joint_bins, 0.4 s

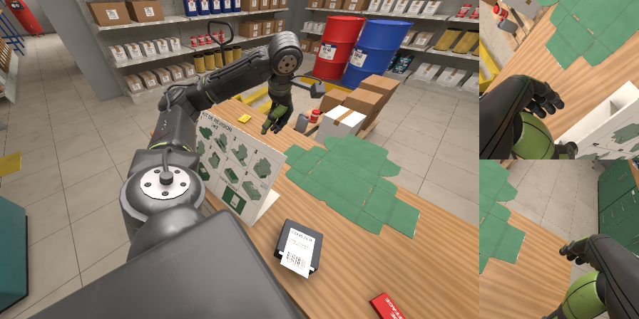R joints 85 30 -62 98 -125 98 -123, 552 -111 1126, 0 0 -100, 100 0 0, 96, tips 15 -12 123, 21 106 124, 4 106 125, -13 107 122, -28 104 102. L joints 73 71 -47 112 76 -113 38, 388 390 1100, -40 11 -91, -91 -18 38, 49, tips 15 -16 124, 21 -80 125, 4 -80 125, -12 -81 122, -28 -83 109. Torso joints 451. Base. Head 57 46. Camera 67 70 1421, 37 59 -72, 84 -54 0

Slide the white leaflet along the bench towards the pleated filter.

131 127 129 126 130 130 127 255 128 128 128 128 128 128 128 128 128 128 128 128 128 128 128 155 131 97 126 138 125 132 137 128 128 128 128 128 128 128 128 128 128 128 128 128 128 128 121 128 128 128 128 128
